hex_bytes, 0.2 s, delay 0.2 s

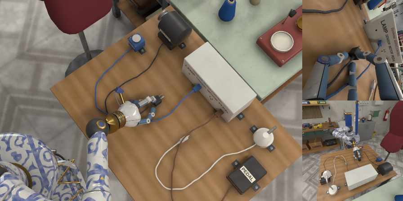R 1 1376 451, 67 54 51, 74 -42 -53, 27, tips 0 -21 146, 19 11 146, -18 11 147. Base. Camera 1397, 0 95 32, 100 0 0

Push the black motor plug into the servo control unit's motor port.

800800800800800800E7D80082280B8098018028237EB801800800800
